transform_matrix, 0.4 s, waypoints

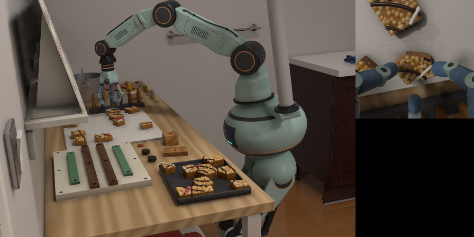R 518 -352 921, -1 0 -100, 79 -61 -1, 50, tips 0 -32 147, 29 16 147, -29 16 147. Base. Camera 566 1704 1418, -16 -95 -28, -98 19 -6
matrix: 0.614 0.789 -0.010 0.518 0.789 -0.614 -0.001 -0.352 -0.007 -0.007 -1.000 0.921; gripper: 0.050; thumb: 0.000 -0.032 0.147; index: 0.029 0.016 0.147; middle: -0.029 0.016 0.147
base: 0.000 0.000 0.000

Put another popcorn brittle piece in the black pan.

matrix: 0.625 0.781 -0.007 0.520 0.780 -0.625 -0.010 -0.355 -0.012 0.001 -1.000 0.919; gripper: 0.052; thumb: 0.000 -0.037 0.147; index: 0.032 0.019 0.147; middle: -0.032 0.018 0.147
